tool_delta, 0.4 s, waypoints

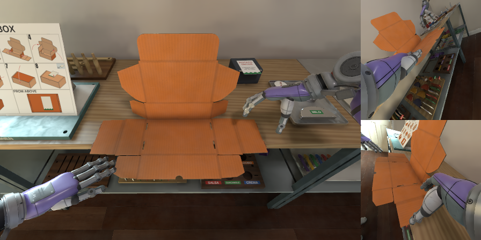R 249 371 332, -22 95 -22, -77 -3 64, 90, tips 15 -5 125, 21 98 125, 4 101 125, -12 99 122. L -248 469 144, 22 95 22, -68 31 -67, 29, tips 55 -104 74, 27 -143 97, 4 -152 103, -18 -145 98. Base. Head 0 48. Camera 1301, 0 74 67, 100 0 0

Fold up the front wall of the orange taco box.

R543557530509466458499t500500500i500501500m500497500r500499500 L577509540503506518500t501500500i500500500m500499499r500500500 B500501500
